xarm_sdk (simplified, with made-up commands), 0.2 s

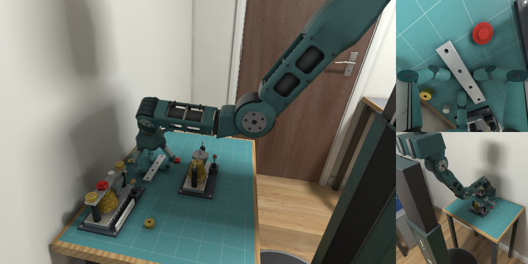R 545 -67 2, 0 0 -100, -49 87 0, 48, tips 0 -33 137, 28 16 137, -28 16 136. Base. Camera 287 497 461, 16 -87 -47, -98 -20 3
arm.set_servo_cartesian([544.6, -67.2, 2.2, 180.0, 0.1, -150.6])
arm.set_gripper_position(279)
arm.move_thumb(0.0, -32.7, 136.7)
arm.move_index(28.2, 16.3, 136.7)
arm.move_middle(-28.0, 16.2, 136.4)
base.move(0.0, 0.0, 0.0)

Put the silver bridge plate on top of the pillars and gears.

arm.set_servo_cartesian([544.7, -67.2, -2.9, 180.0, 0.1, -150.7])
arm.move_thumb(0.0, -33.2, 137.4)
arm.move_index(28.1, 16.4, 136.8)
arm.move_middle(-28.0, 16.4, 136.3)
base.move(0.1, 0.0, 0.0)
